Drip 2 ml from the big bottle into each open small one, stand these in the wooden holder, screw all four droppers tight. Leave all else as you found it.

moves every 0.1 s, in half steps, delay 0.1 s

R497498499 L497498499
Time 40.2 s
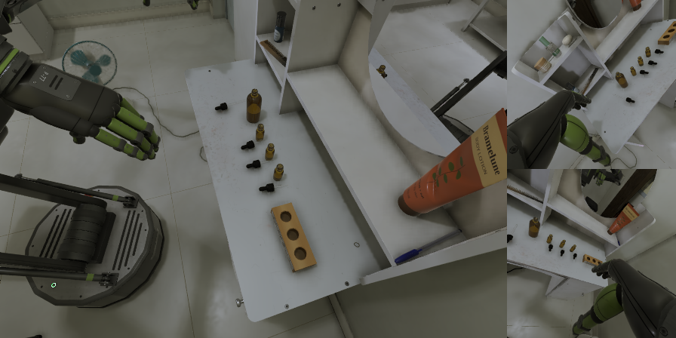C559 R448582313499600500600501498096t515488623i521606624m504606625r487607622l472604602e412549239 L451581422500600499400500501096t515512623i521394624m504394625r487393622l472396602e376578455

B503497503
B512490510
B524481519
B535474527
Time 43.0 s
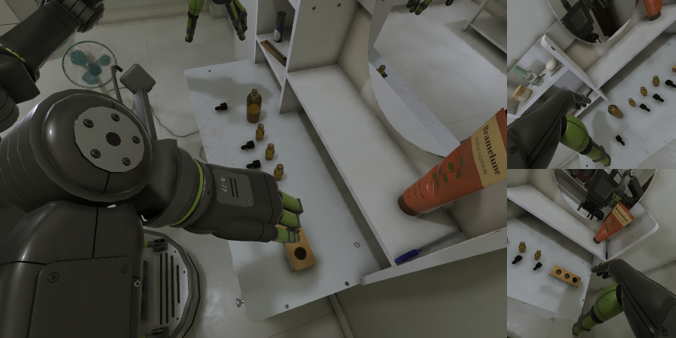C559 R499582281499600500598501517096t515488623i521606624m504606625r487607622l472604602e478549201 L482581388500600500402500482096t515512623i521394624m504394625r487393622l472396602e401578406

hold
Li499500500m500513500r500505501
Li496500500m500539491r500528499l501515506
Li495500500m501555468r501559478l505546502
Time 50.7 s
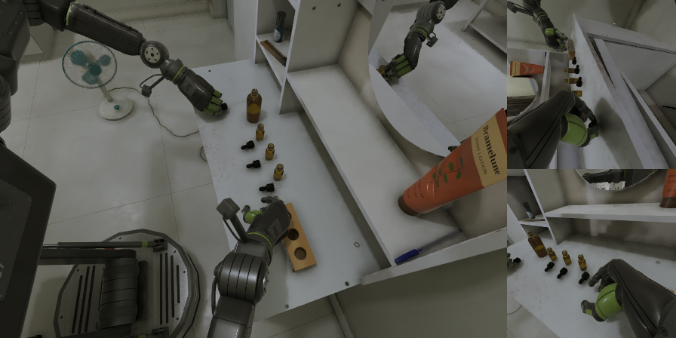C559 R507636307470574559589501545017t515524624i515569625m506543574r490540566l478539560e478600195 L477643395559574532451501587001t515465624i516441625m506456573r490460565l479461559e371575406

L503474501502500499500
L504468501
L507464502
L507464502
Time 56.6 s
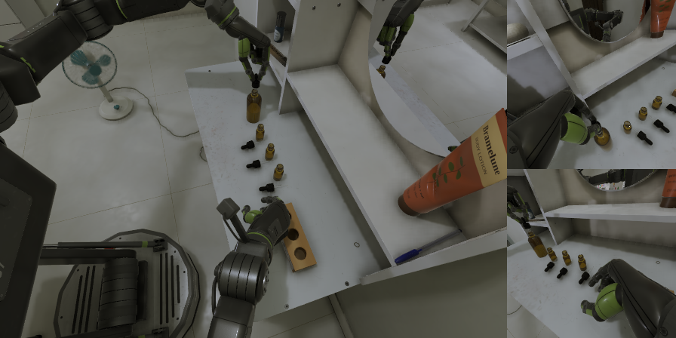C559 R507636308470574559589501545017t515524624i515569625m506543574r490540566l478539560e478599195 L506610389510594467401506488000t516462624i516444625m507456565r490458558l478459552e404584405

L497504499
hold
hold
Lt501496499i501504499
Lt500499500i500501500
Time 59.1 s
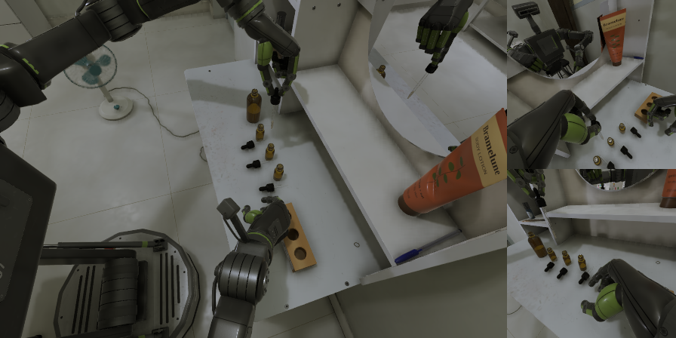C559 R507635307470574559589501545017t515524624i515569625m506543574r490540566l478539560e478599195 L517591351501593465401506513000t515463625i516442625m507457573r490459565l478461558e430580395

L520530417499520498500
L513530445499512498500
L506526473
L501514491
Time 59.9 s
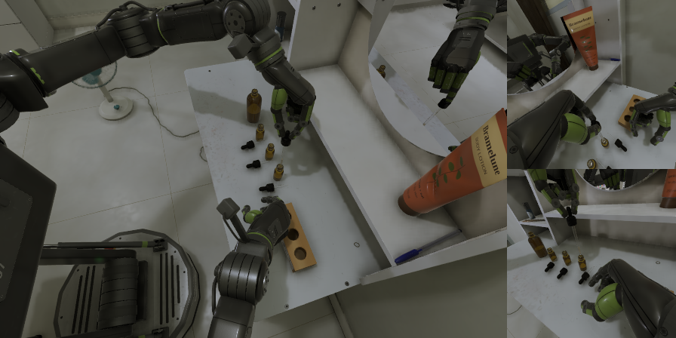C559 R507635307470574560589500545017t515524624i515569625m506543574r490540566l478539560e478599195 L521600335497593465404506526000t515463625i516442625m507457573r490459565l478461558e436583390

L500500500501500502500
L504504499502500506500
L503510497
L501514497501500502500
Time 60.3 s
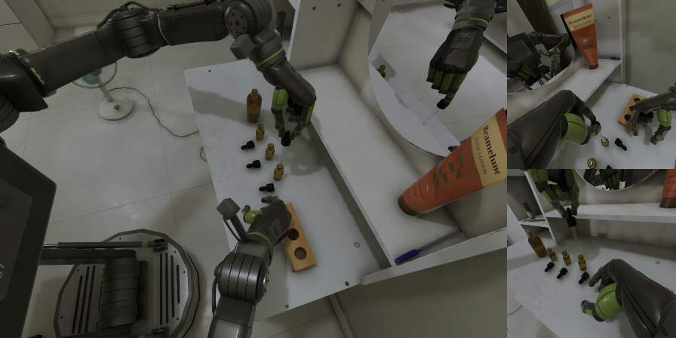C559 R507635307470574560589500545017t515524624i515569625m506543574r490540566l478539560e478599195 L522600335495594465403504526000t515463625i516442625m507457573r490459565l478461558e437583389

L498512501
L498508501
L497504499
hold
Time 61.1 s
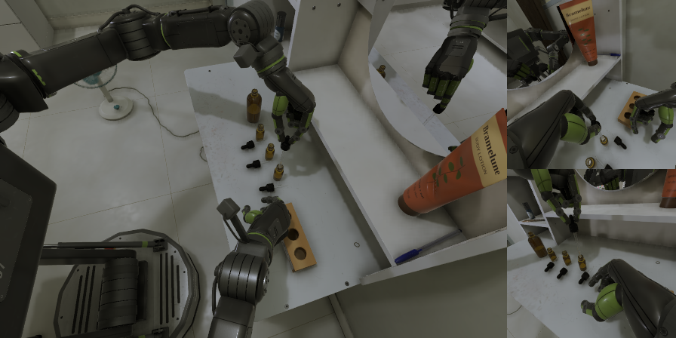C559 R507635307470574560589501545017t515524624i515569625m506543574r490540566l478539560e478599195 L522604335494594465403503526000t515463625i516442625m507457573r490459565l478461558e437585389

L499496498499500498500t501487495i502515495
L499496498499500496500t501487495m500500497r500500497l501499498
L497498499501500496500t501492497i502508497m500500497r500500497l501499498
L497496499t501496499i501504499m500500497l500499498
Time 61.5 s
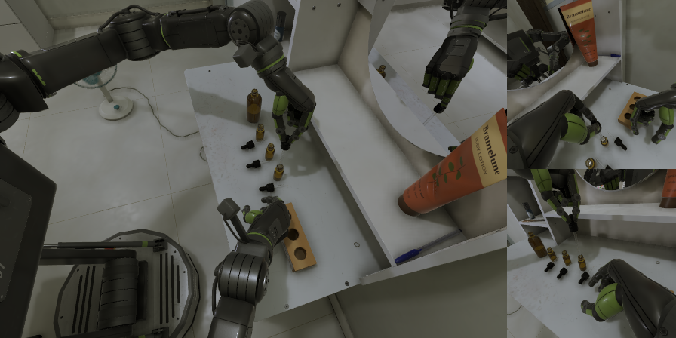C559 R507635307470574560589501545017t515524624i515569625m506543574r490540566l478539560e478599195 L522604335495593465403505526000t515461624i516445625m507457569r490459561l479460556e436585389

L497486499m500500497r500499497l500500498e499486503
L496470501l500500498e501480502
L492454520i500505498m500499498
L486442539
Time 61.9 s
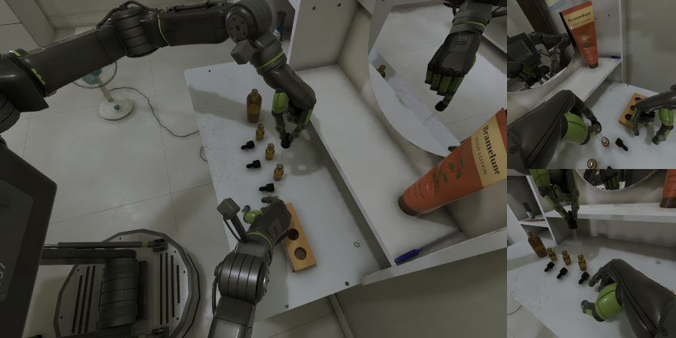C559 R507635307470574560589501545017t515524624i515569625m506543574r490540566l478539560e478600195 L522600336496594465404505526000t516462624i517444625m507457566r490459558l478459553e436582390

L481436555
L478436565500498500500
L476450572500492500500
L471466577500486500500
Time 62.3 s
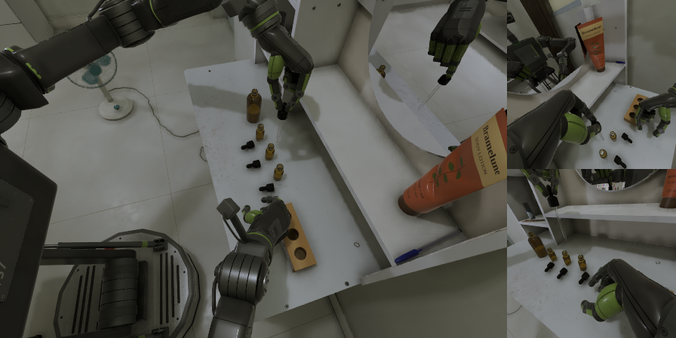C559 R507635307470574560589500545017t515524624i515569625m506543574r490540566l478539560e478600195 L518588347496594465403506525000t516462624i516445625m507456565r490458558l478459553e433578393

L466482581500478500500
L466490586500472500500
L464494586500470500500e441496531
L466496586501472502500e443492524
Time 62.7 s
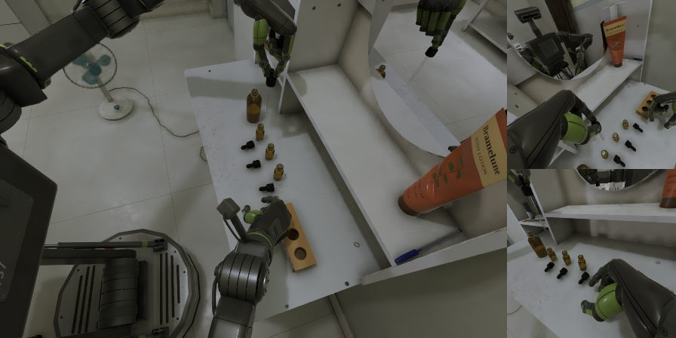C559 R507635307470574560589501545017t515524624i515569625m506543574r490540566l478539560e478599195 L511583368503593465400506506000t516462624i516445625m507456565r490458558l478459553e419576401

L466498581501474502500
L470504574500478500500
L479506551502488499500
L489510529
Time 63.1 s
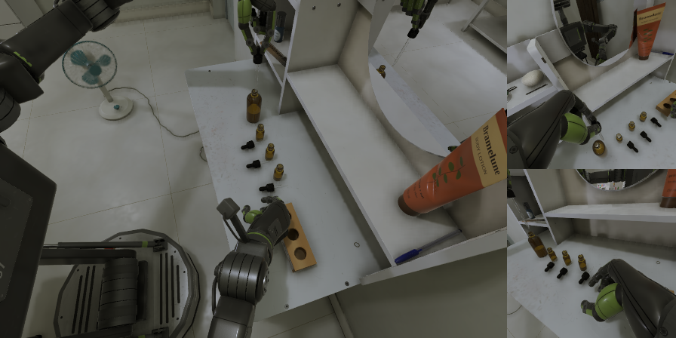C559 R507635308470574559589501545017t515524624i515569625m506543574r490540566l478539560e478600195 L505584385509593465401506488000t516462624i516445625m507456565r490458558l478459553e409576404

L496508512
L496500501500498500500
L497496497
hold
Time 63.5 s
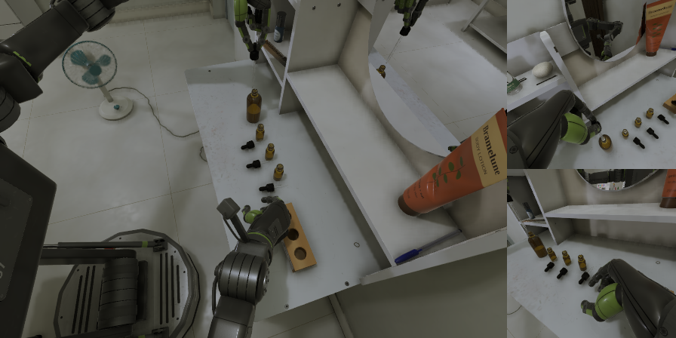C559 R507635307470574559589501545017t515524624i515569625m506543574r490540566l478539560e478599195 L504586388509594466401505487000t516462624i516445625m507456565r490458558l478459553e408577405

L499498498
L504502499
L507506502501502502500
L507510502
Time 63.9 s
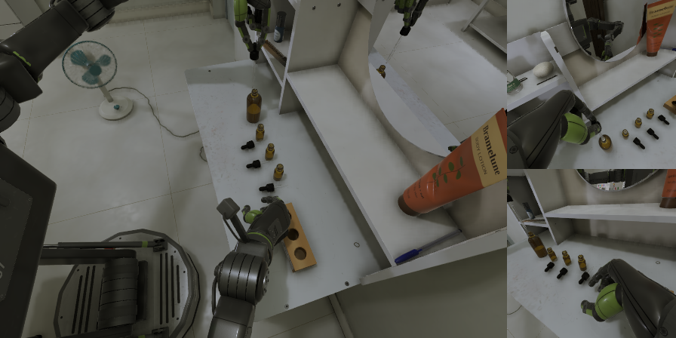C559 R507635307470574559589501545017t515524624i515569625m506543574r490540566l478539560e478599195 L504586388510594466401505487000t516462624i516445625m507456565r490458558l478459553e408577405

L506514500
L502518499498500501500
L499518498
L499512498
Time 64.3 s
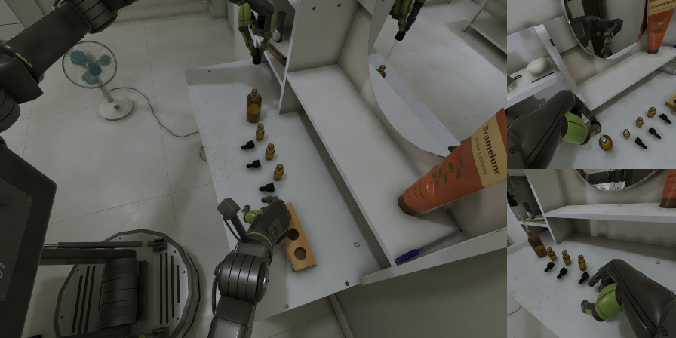C559 R507635307470574559589501545017t515524624i515569625m506543574r490540566l478539560e478599195 L506590389508593465401504488000t516462624i516445625m507456565r490458558l478459553e409578404

L499508496
L499504496
hold
hold
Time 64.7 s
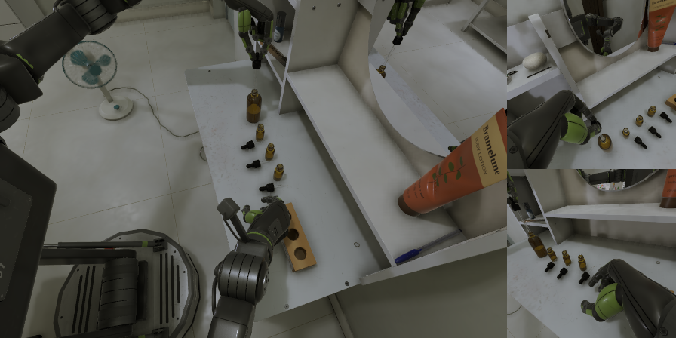C559 R507635307470574559589501545017t515524624i515569625m506543574r490540566l478539560e478599195 L506592389508593465401504488000t516462624i516445625m507456565r490458558l478459553e408579404

hold
L497514499
L497534499
L499556496
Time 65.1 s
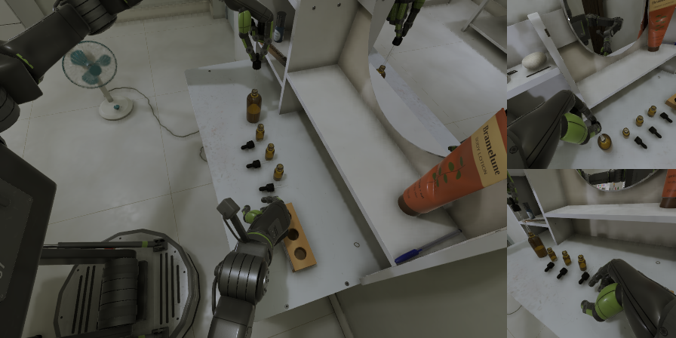C559 R507635307470574560589501545017t515524624i515569625m506543574r490540566l478539560e478599195 L506595389508593465401504488000t516462624i516445625m507456565r490458558l478459553e407580405

L499568496
L497562499
L497542499
L499520496
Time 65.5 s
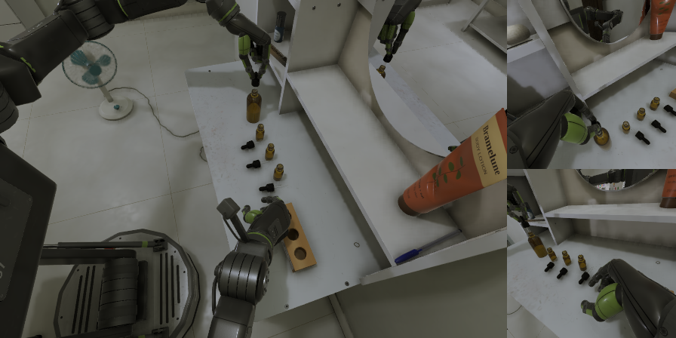C559 R507635308470574559589501545017t515524624i515569625m506543574r490540566l478539560e478599195 L506607389508593465401504488000t516462624i516445625m507456565r490458558l478459553e405583405

hold
hold
hold
Lt500497499i500502499
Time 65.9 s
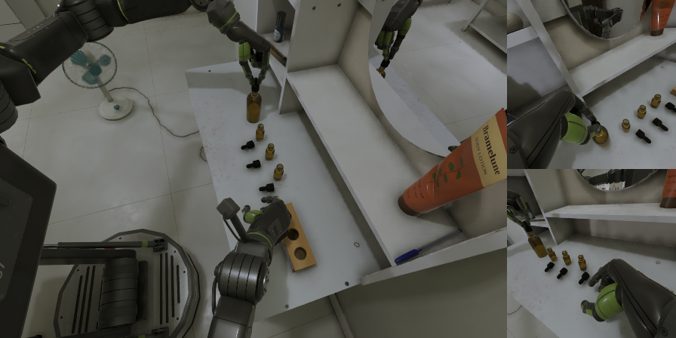C559 R507635307470574560589501545017t515524624i515569625m506543574r490540566l478539560e478599195 L506610389508593465401504488000t516462624i516445625m507456565r490458558l478459553e404584405

Lt499500500i500501500
Lt500502500i500498500
hold
hold
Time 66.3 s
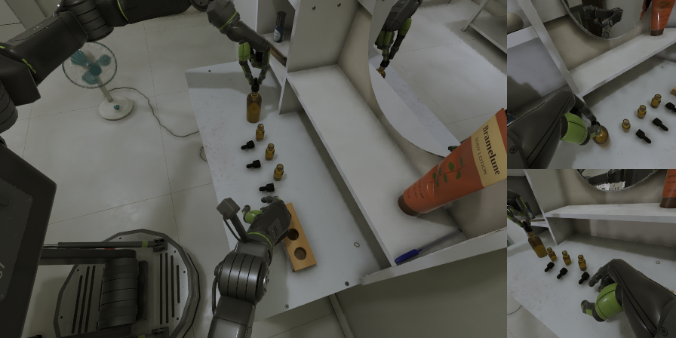C559 R507635307470574559589501545017t515524624i515569625m506543574r490540566l478539560e478599195 L506610389508593465401504488001t515465625i516442625m507456565r490458558l478459553e404584405

hold
Lt500498500m499501509r500501507l501501506
Lm500501508
hold
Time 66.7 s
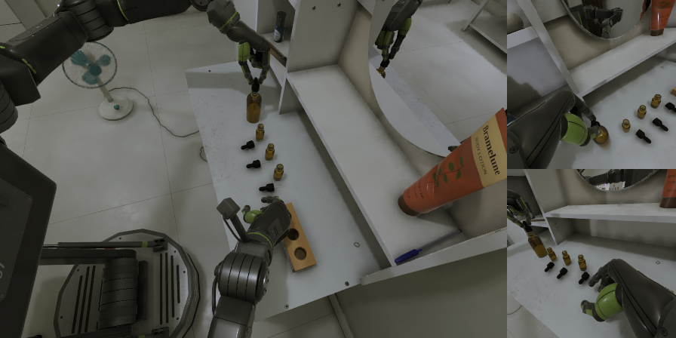C559 R507635307470574559589501545017t515524624i515569625m506543574r490540566l478539560e478599195 L506610389508593465401504488000t515465625i516441625m506457570r490459562l479460556e404584405

Lr500500501l500500501
L497490499
L497476499m500500499
L499450498
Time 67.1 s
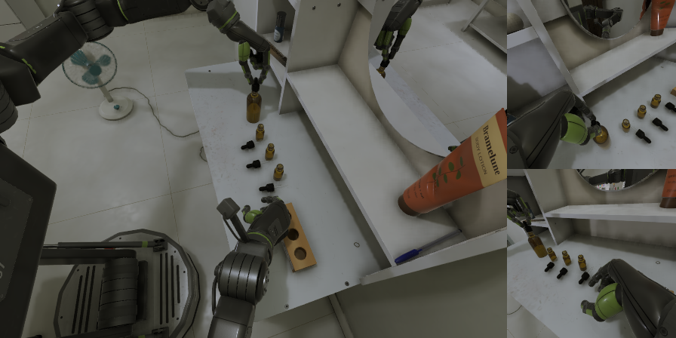C559 R507635308470574559589501545017t515524624i515569625m506543574r490540566l478539560e478599195 L506609389508593465401504488000t515464625i516441625m507457573r490459565l479461558e404584405

L499420498e520474497
L499402496501500502500e528466495
L499398492
L506418473499500503500
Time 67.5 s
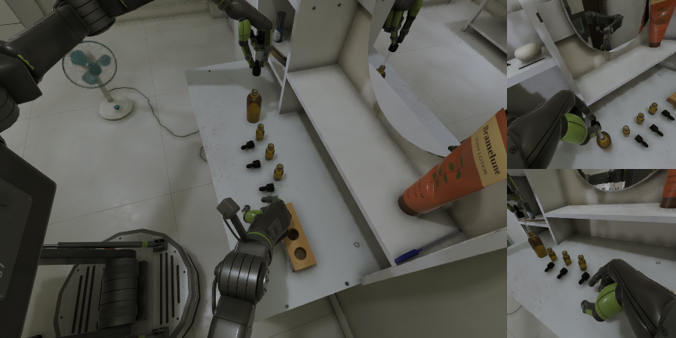C559 R507635307470574560589500545017t515524624i515569625m506543574r490540566l478539560e478599195 L506592389508593465401503488000t515464625i516441625m507457572r490459565l479461558e410578404

L516454442499502503500
L524488416500508500500
L527510404500518500500
L527520400500522500500
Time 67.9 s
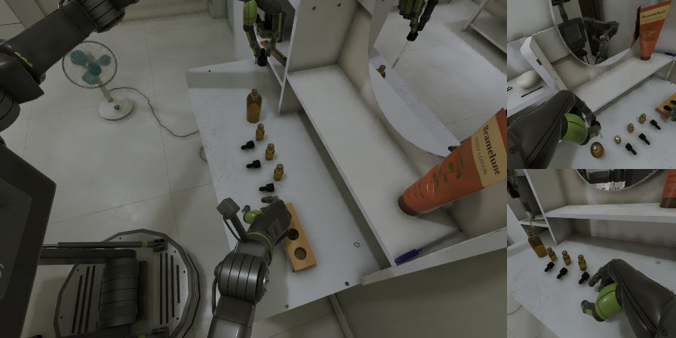C559 R507635307470574559589501545017t515524624i515569625m506543574r490540566l478539560e478599195 L510584375505593464400503492000t515464625i516441625m507457572r490459565l479461558e418576401

L527526398500524500500e545508478
L527526398500526500500e550508473
L527524400499526498500e551508470
L527526404499524498500
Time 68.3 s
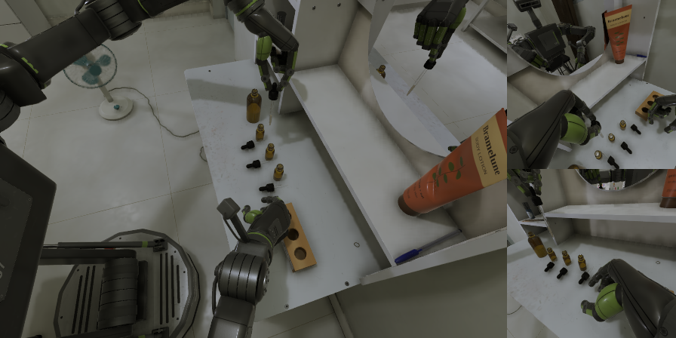C559 R507635307470574560589500545017t515524624i515569625m506543574r490540566l478539560e478599195 L516590353498593464401502511000t515464625i516441625m507457572r490459565l479461558e429578395

L523530412500522500500
L518530428500516500500
L509528459500508500500
L503518484
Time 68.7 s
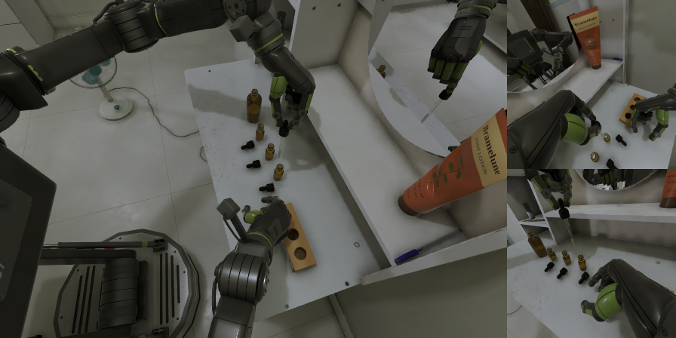C559 R507635307470574560589501545017t515524624i515569625m506543574r490540566l478539560e478599195 L521597337493593465403502525000t515464625i516441625m507457572r490459565l479461558e436581390

L498508494
L497500499499500498500
hold
hold
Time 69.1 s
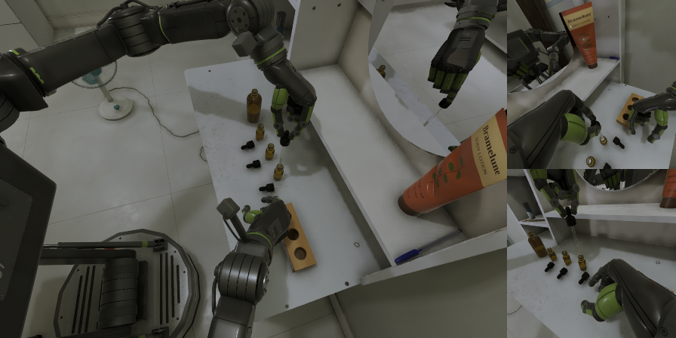C559 R507635307470574560589500545017t515524624i515569625m506543574r490540566l478539560e478599195 L521599335493593465403502526000t515464625i516441625m507457572r490459565l479461558e437582389

L502500499501500502500
L504504499501500504500
L504510499501500504500
L502514499
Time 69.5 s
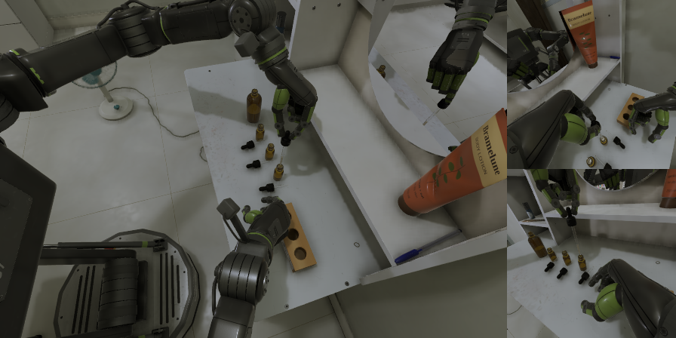C559 R507635307470574560589501545017t515524624i515569625m506543574r490540566l478539560e478599195 L522600335491593465403501526000t515464625i516441625m507457572r490459565l479461558e438582388

L500514500503498501500
L499510498
L499504496500500500500
hold
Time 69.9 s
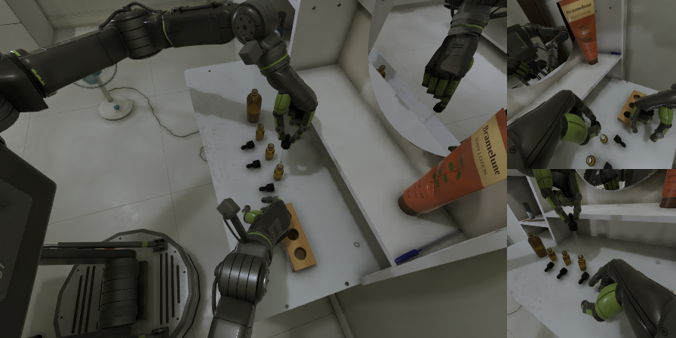C559 R507635307470574560589501545017t515524624i515569625m506543574r490540566l478539560e478599195 L522604335491594466403499525000t515464625i516441625m507457572r490459565l479461558e438583388

hold
Lt500497499i500503499
L497498499499500498500t501492498i501508498m500500499r500500499l500500499
L496498499501500496500t501488496i502512496m500500497r500500497l500500497
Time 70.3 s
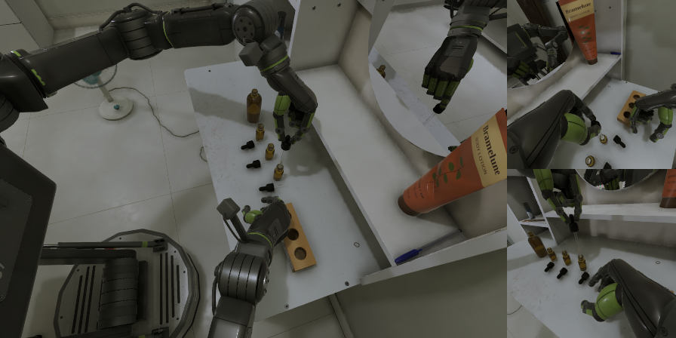C559 R507635307470574560589501545017t515524624i515569625m506543574r490540566l478539560e478599195 L522604335490593466403499525000t515464625i516441625m507457572r490459565l479461558e438583388

L496498499500500494500t501487495i502512495l501500497
Lt501487496i502512496m500500497r500500497
L497496499499500496500t500493498i501507498m500500497r500500497l501499498
L497486499t500497499i500504499m500500497l500499498
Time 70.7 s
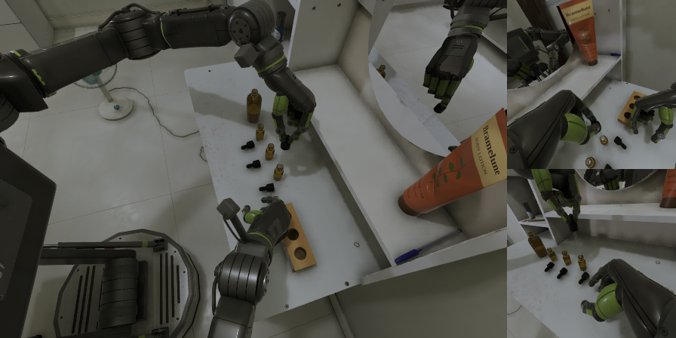C559 R507635307470574560589501545017t515524624i515569625m506543574r490540566l478539560e478599195 L522604335493594465403503525000t515460624i516445624m507457569r490460561l479461555e437584389

L497472503m500500497r500499497l500499498
L494454519m500499498
L488442538t501495498i501504499r500499499
L481436555
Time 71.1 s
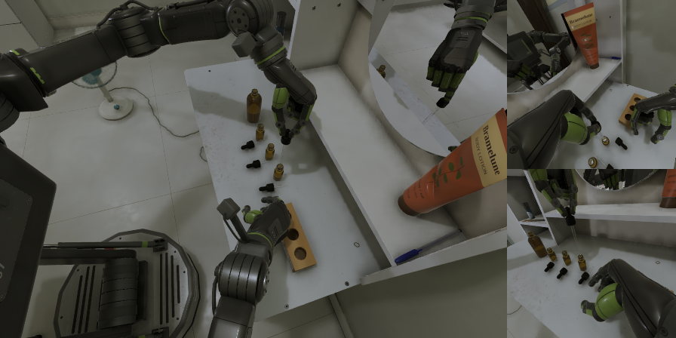C559 R507635307470574560589501545017t515524624i515569625m506543574r490540566l478539560e478599195 L522598337495594465403504525000t515462624i516445625m507456565r490459558l479459553e436582390

L476438565
L474450572501494502500
Re501502502 L471466577501486502500e460480526
L468480580502478499500
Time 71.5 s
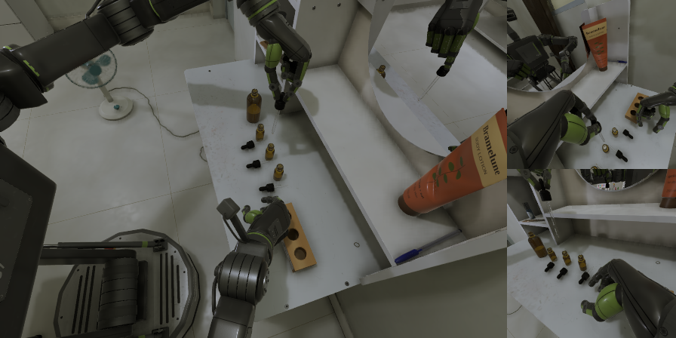C559 R507635307470574560589500545017t515524624i515569625m506543574r490540566l478539560e478599195 L516585354495593465403503522000t515461624i517444625m507455565r490458558l479459553e429576395

L465488584502472499500
L464494586500470500500
L464496586500472500500
L466500581500474500500
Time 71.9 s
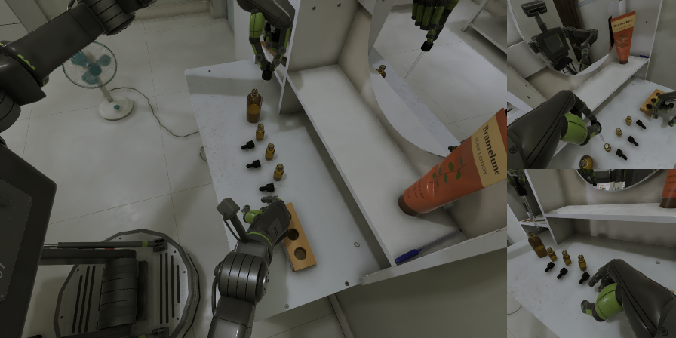C559 R507635308470574560589500545017t515524624i515569625m506543574r490540566l478539560e478600195 L509583373503594465400504501000t515461624i517444625m507455565r490458558l479459553e416576402

L471504571500478500500
L479508551500486500500
L488510532
L496506512503500501500
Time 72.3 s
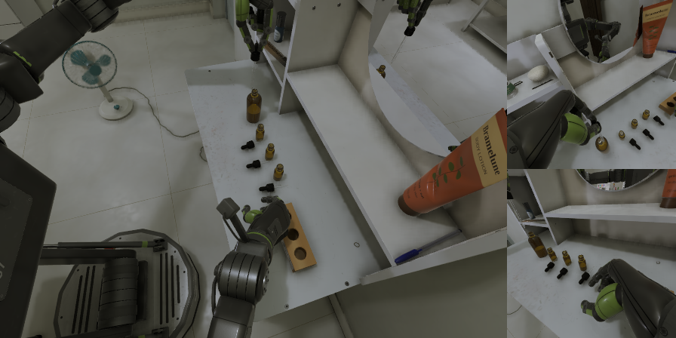C559 R507635308470574559589500545017t515524624i515569625m506543574r490540566l478539560e478600195 L504585387508593465401504488000t515461624i517444625m507455565r490458558l479459553e409577404

L498500501
hold
hold
L500500500499500496500
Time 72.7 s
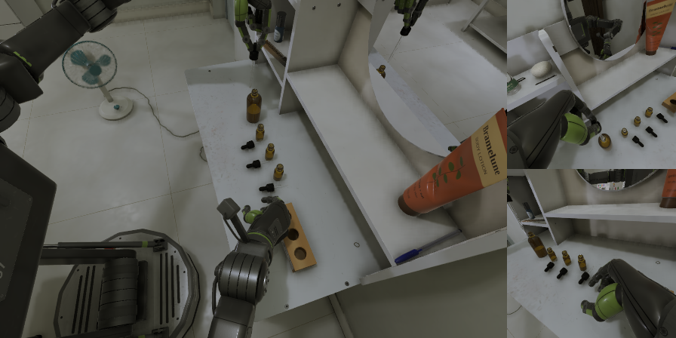C559 R507635307470574560589501545017t515524624i515569625m506543574r490540566l478539560e478600195 L504586388507594466401503488000t515461624i517444625m507455565r490458558l479459553e409577404

L505504503498500494500
L507510502498498494500
L504514499498498494500
L501516497
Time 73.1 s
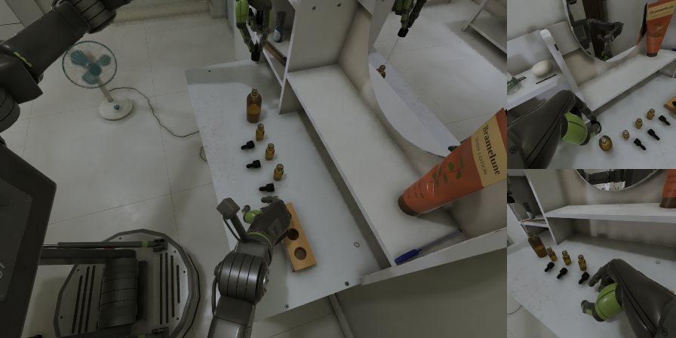C559 R507635307470574559589501545017t515524624i515569625m506543574r490540566l478539560e478600195 L505587389510593465401506487000t515461624i517444625m507455565r490458558l479459553e408578405

L499518498
L499514498
L499510498
hold
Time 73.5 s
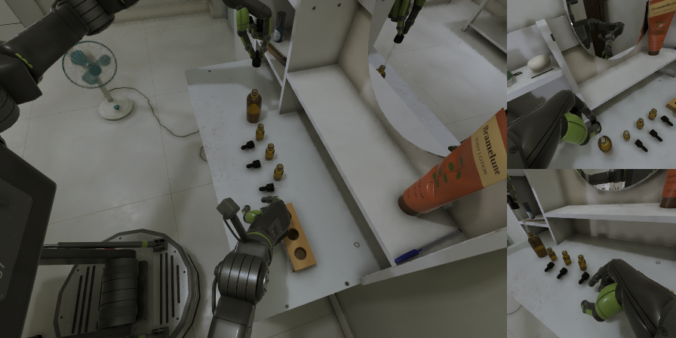C559 R507635308470574559589501545017t515524624i515569625m506543574r490540566l478539560e478600195 L506592389512593464401508487000t515461624i517444625m507455565r490458558l479459553e406580405

hold
hold
L497514497
L497534497e491504503
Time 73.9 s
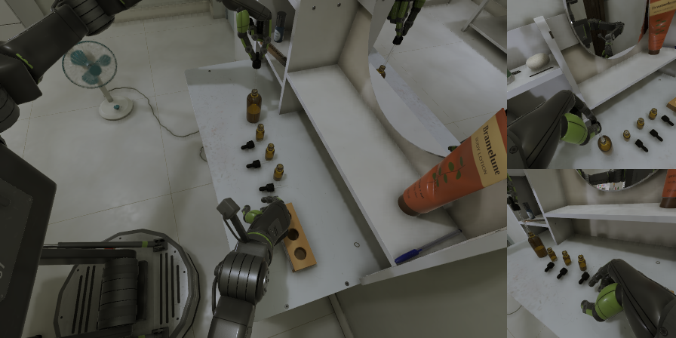C559 R507635307470574560589501545017t515524624i515569625m506543574r490540566l478539560e478600195 L506592389512593464401508487000t515461624i517444625m507455565r490458558l479459553e406580405

Re503494501 L499556498e484508503
L499568498
L497562497
L497544497
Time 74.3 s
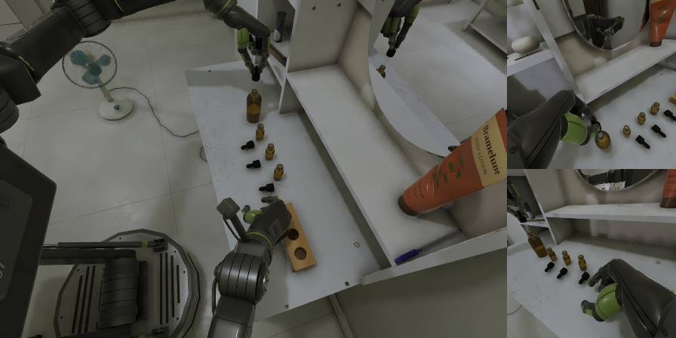C559 R507635308470574560589501545017t515524624i515569625m506543574r490540566l478539560e478599195 L506606389512593464401507487000t515461624i517444625m507455565r490458558l479459553e402583406

L499520498
hold
Lt501496499i500505498
hold
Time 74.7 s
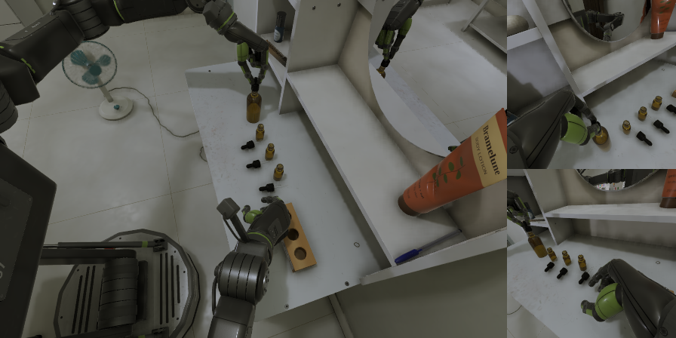C559 R507635307470574560589501545017t515524624i515569625m506543574r490540566l478539560e478599195 L506610389512593465401508487000t515461624i517444625m507455565r490458558l479459553e402584406

Lt501497500i500504499
Lt500499500i500501500
Lt500499500i500499500m499501509r500501508l500502507
Lm499501508r500501507l500502506
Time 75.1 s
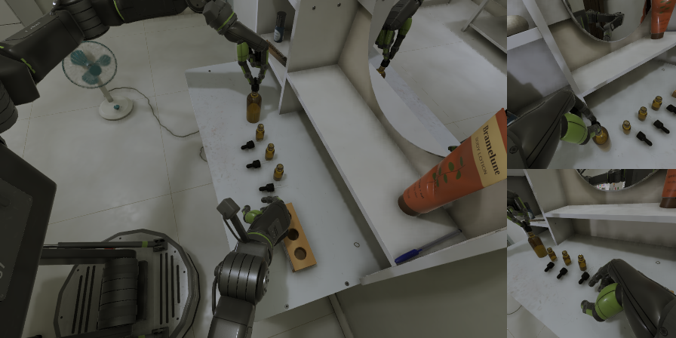C559 R507635307470574559589501545017t515524624i515569625m506543574r490540566l478539560e478599195 L506610389512593465401508487000t515463624i516444625m507455565r490458558l479459553e402584406

Lt500499500i500501500
Ll500499500
L497494499
L497482499
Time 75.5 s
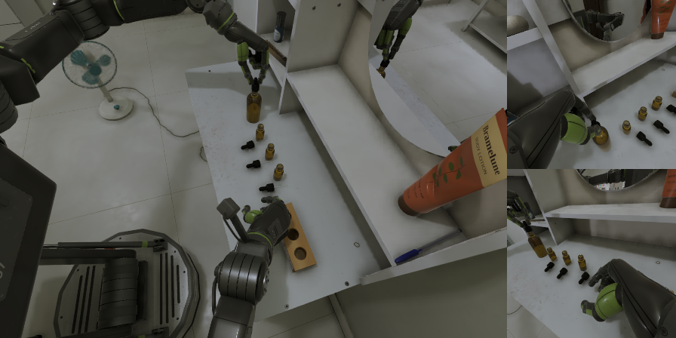C559 R507635307470574559589501545017t515524624i515569625m506543574r490540566l478539560e478599195 L506610389512593465401508487000t515464625i516442626m506457573r490459565l478461559e402584406

L499466498501500502500
L499436498500500506500
L499408496500500506500
L502396493500500506500
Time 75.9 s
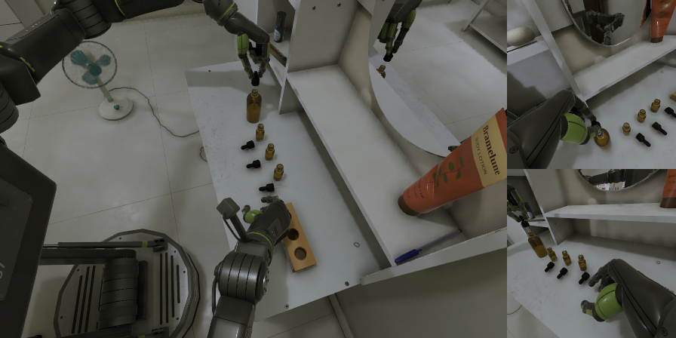C559 R507635308470574559589501545017t515524624i515569625m506543574r490540566l478539560e478599195 L505603389510593464401506487000t515464625i516442626m506457573r490459565l478460558e404582405

L504404486499502509500
L511436458
L520472428501504502500e535484486
L524502409501512502500
